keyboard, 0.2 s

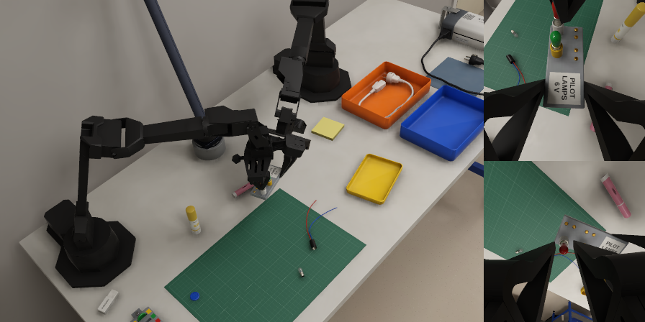R -55 947 856, 4 100 -2, 6 1 100, 22. L -25 984 929, -28 80 -53, -87 2 49, 45. Camera 1109, -8 71 70, 99 11 0

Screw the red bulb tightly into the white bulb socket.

R> k1 q24 L> x10
